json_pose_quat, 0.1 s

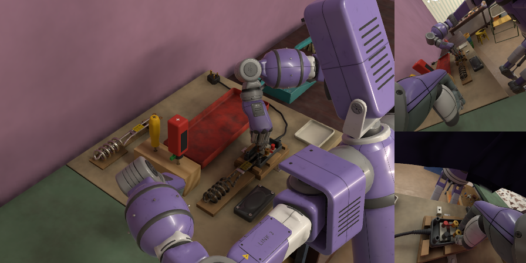R 433 -46 906, -1 1 -100, -92 39 1, 2, tips 14 35 124, 16 59 126, 6 44 64, -10 42 56. L 329 359 982, 0 0 -100, -36 93 0, 0, tips 21 -44 80, 17 -46 124, 6 -44 75, -10 -40 66. Base. Camera -335 856 1926, 58 -50 -64, -64 -77 2
{"right": {"position": [0.433, -0.046, 0.906], "rotation": [0.003, 0.554, -0.833, -0.006], "gripper": 0.002, "thumb": [0.014, 0.035, 0.124], "index": [0.016, 0.059, 0.126], "middle": [0.006, 0.044, 0.064], "ring": [-0.010, 0.042, 0.056]}, "left": {"position": [0.329, 0.359, 0.982], "rotation": [0.000, 0.185, -0.983, -0.002], "gripper": 0.000, "thumb": [0.021, -0.044, 0.080], "index": [0.017, -0.046, 0.124], "middle": [0.006, -0.044, 0.075], "ring": [-0.010, -0.040, 0.066]}, "base": [0.000, 0.000, 0.000]}

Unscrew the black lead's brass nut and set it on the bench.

{"right": {"position": [0.433, -0.047, 0.909], "rotation": [0.003, 0.551, -0.835, -0.004], "gripper": 0.000, "thumb": [0.017, 0.048, 0.119], "index": [0.018, 0.041, 0.119], "ring": [-0.010, 0.042, 0.057]}, "left": {"rotation": [0.000, 0.185, -0.983, -0.001], "index": [0.017, -0.047, 0.125], "ring": [-0.010, -0.040, 0.067]}}
